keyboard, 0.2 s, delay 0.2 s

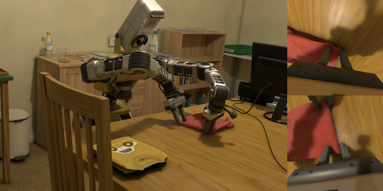R 227 532 1604, 42 88 -20, -70 18 -69, 33. L 339 534 1504, -9 94 32, -69 17 -70, 32. Base. Camera 1302, 2 25 97, 100 -8 0

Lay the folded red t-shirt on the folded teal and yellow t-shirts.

R> d2 f1 w2 x18 L> d3 w2 x15
